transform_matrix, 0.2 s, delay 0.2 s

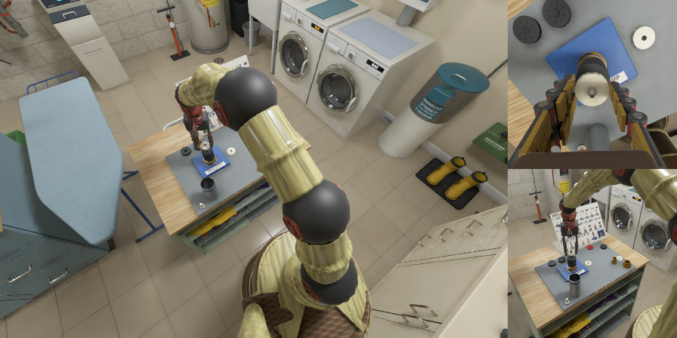R 638 296 974, 1 0 -100, -7 -100 0, 43. Camera 44 183 1732, 48 -10 -87, -19 -98 0
matrix: 0.997 -0.073 0.008 0.638 -0.073 -0.997 0.002 0.296 0.008 -0.002 -1.000 0.974; gripper: 0.043

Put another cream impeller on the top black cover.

matrix: 0.998 -0.065 0.007 0.638 -0.065 -0.998 0.001 0.296 0.007 -0.001 -1.000 0.944; gripper: 0.057
